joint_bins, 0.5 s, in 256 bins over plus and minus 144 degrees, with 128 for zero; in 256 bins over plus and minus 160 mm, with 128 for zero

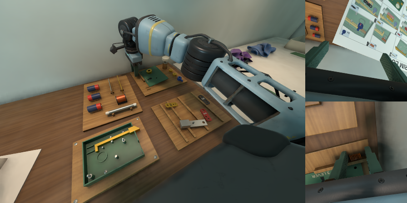R joints 131 12 -87 38 -93 90 -64, 731 -179 26, 12 0 -99, 99 2 12, 36. L joints 169 60 -74 113 -67 115 -120, 397 300 317, 41 0 -91, 0 100 0, 110. Torso joints 258. Base. Head -27 48. Camera 229 -36 337, 60 -31 -74, -45 -89 0

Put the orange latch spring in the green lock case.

129 128 128 128 128 129 128 0 128 128 128 128 128 128 128 255 128 128 128 128 128 128
